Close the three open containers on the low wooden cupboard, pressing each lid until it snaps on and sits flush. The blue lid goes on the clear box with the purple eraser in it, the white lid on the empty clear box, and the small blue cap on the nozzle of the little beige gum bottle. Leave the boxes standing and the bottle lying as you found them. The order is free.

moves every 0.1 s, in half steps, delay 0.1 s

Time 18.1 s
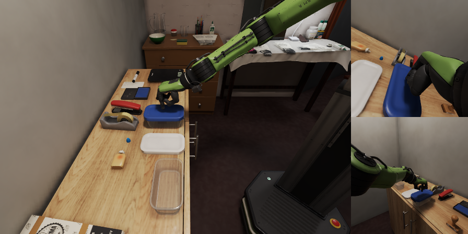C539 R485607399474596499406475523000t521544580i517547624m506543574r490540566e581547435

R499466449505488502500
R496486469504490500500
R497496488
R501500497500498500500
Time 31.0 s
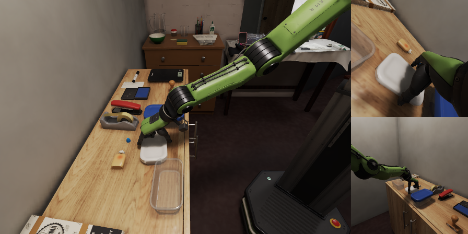C539 R477626367499599516400500492071t515488623i515605624m506543574r490540566e566555388

hold
hold
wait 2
Rt499510502i500495502
hold
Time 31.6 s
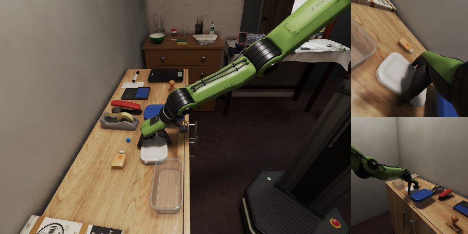C539 R477627367499599515400500492071t515488623i515605624m506543574r490540566e566555388

Rt500505501i501499500
Rt500504501i500498500m500500499r500500499
Rt501503501i500498501m500500498r500500498
hold
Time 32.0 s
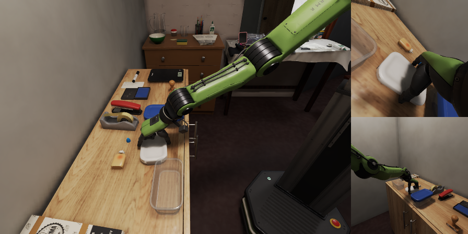C539 R477627367499599515400500492067t515492624i515605624m506543574r490540566e566555388

R500500500498504501500m500500498
R501500502491514499500
R501500502485524500500
R499500503478532500500
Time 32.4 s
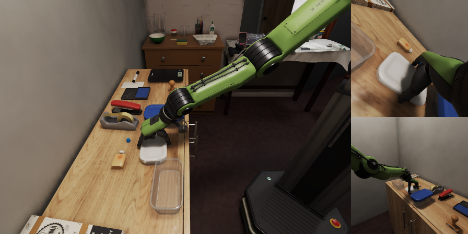C539 R477627367499599513400500496068t515492624i515606624m506543572r490540564e566555388

R499500503476536503500
R501500502474536504500
R503500501473536507500
R503500501471534508500
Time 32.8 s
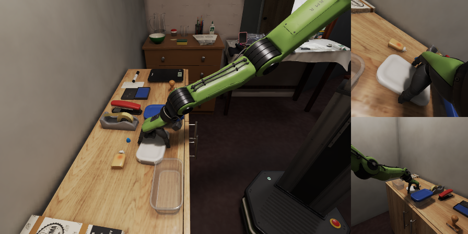C539 R477627366498600493403500524068t515492624i515606624m506543571r490540564e568556390

R505502502470532510500
R505502502469528513500
R505502502471522514500
R503502501475514512500
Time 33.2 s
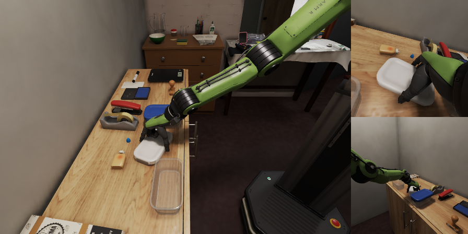C539 R477627366486595473411500545068t515492624i515606624m506543571r490540564e572559395

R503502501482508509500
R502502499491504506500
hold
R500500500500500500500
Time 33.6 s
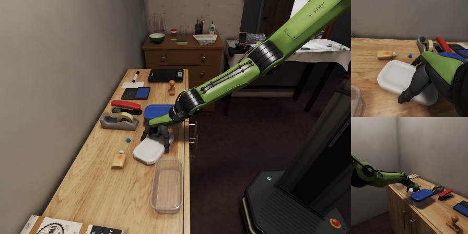C539 R477627365479591464413500550068t515492624i515606624m506543571r490540564e574560397

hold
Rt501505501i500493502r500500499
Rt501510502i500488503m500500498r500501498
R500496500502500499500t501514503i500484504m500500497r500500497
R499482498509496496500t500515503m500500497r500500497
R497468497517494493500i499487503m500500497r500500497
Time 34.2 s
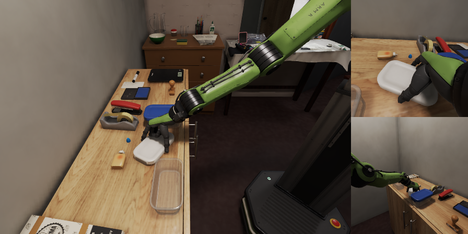C539 R477626366480592466413499549066t516492624i515603624m506544569r490541561e574560398

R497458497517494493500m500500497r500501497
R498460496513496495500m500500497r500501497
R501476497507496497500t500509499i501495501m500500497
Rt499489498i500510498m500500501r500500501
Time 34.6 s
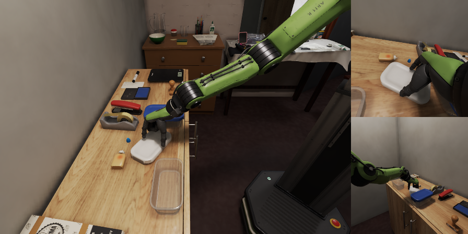C539 R477619365484595475411498546045t516506627i515591627m506544565r490542558e573559398

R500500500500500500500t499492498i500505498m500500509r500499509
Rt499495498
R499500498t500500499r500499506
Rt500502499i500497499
